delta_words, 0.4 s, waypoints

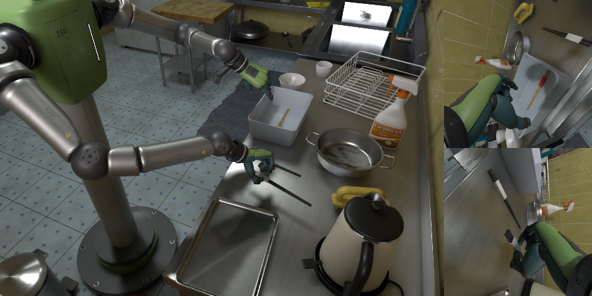R 129 719 674, 44 82 -37, 66 -2 75, 5, tips 18 32 106, 19 60 108, 6 45 64, -10 43 56, -22 41 51. L 139 616 1021, 31 87 39, -79 1 62, 49, tips 15 -3 124, 15 -91 126, 6 -43 74, -10 -40 66, -21 -39 59. Camera 1564, -1 65 76, 100 2 0

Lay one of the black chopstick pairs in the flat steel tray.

R left 26 up 2 near 57 cw 25 close 4t499501499i501495497m500500500r500500500l500500500 L right 0 open 1t500500500i500500500m500500500r500500500l500500500
